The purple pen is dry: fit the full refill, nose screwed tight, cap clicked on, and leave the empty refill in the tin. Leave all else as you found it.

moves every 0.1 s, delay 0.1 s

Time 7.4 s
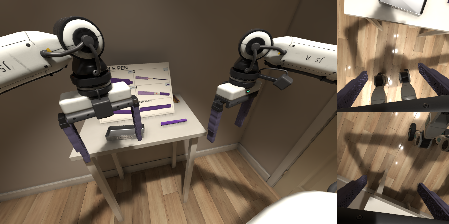C534 R551581334500600500416500446128e617527302 L466576311500600500584500554128e418527256 E468534

hold
B504500495
B513500484
B525499468
R500501502 L500501502 B536498454
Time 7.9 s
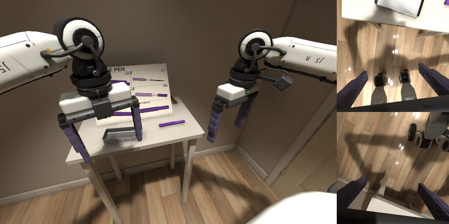C534 R551581334500600500416500446128e617527302 L466576312500600500584500554128e418527254 E468534

R501501501 B545498443
B551498436
L500500501 B553497432
B552496432
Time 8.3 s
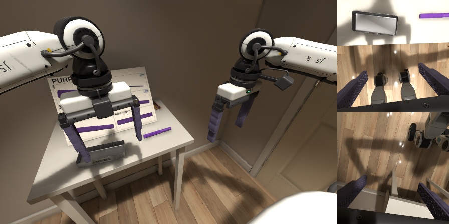C534 R551581334500600500416500446128e617528302 L466576312500600500584500554128e419527251 E468534

B549497437
B542498446
L500500499 B533498458
B522499472
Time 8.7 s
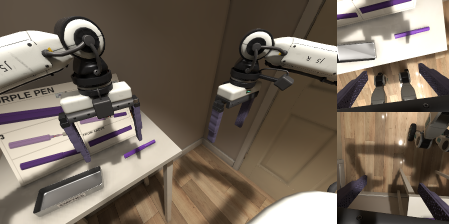C534 R551581333500600500416500446128e617528301 L466576312500600500584500554128e419527253 E468534

B510500487
R499499499 L499499498 B508500501
B519500513
B535501522
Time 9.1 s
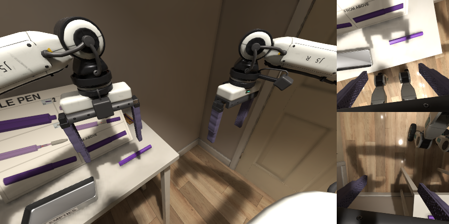C534 R550581334500600500416500446128e618528301 L465576312500600500584500554128e418527257 E468534

B547501527
R498501502 B552501529
B549501528
L500500499 B540501524
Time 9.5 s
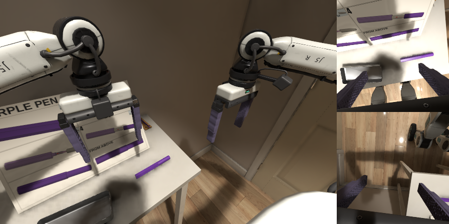C534 R550581334500600500416500446128e620527298 L466576311500600500584500554128e420527254 E468534

B526501516
R502499498 B511501506
hold
hold
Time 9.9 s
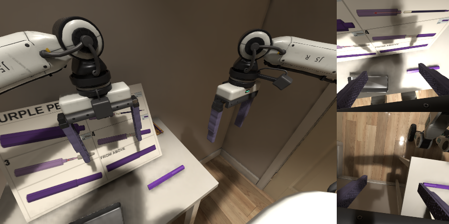C534 R551581334500600500416500446128e617527302 L466577311501600500584500554128e418527256 E468534

hold
hold
L500500501
hold
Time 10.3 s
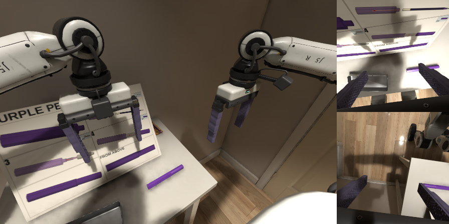C534 R551581334500600500416500446128e617527302 L465576311500600500584500554128e418527256 E468534

hold
hold
E508506
E531521
E560541
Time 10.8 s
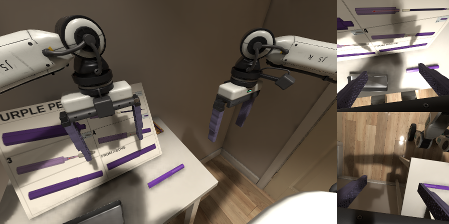C535 R553581333500600500415500448128e619527299 L467576312500600500585500552128e419527258 E469535

E581554
E581554
E559540
hold
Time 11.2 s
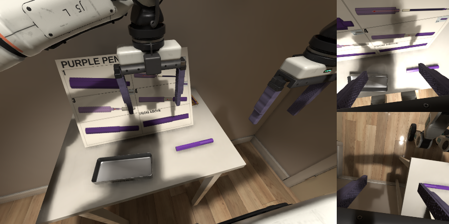C547 R583576314500600500403500477128e636522261 L496571321500600500597500523128e433522284 E488547

hold
hold
hold
hold
hold
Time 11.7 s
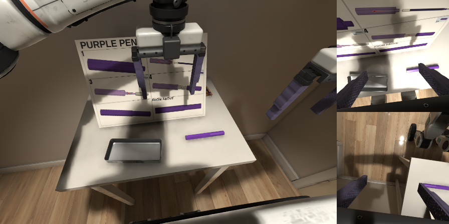C550 R589575308500600500401500485128e638521252 L503570322500600500599500516128e437521290 E492550

R495506500499507505460 L503512487491490491460e482506499
R490512500497514510460 L506523473481481482460e465523499
R488515500496517512460 L506522469477477481460e462536498
R489515500497517512500 L507516470475476482460e466538496
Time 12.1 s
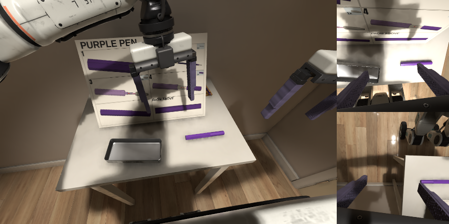C550 R587578308490599498401490499127e639525252 L504577314519597484593488535111e429525290 E492550

R490514501497516512460 L507510471474476484460
R489513501497516512460 L506505473474476486460e469539489
R488513501497517512460 L505500476473476488476e471537486
R487513502497518511460 L505496479472477489500
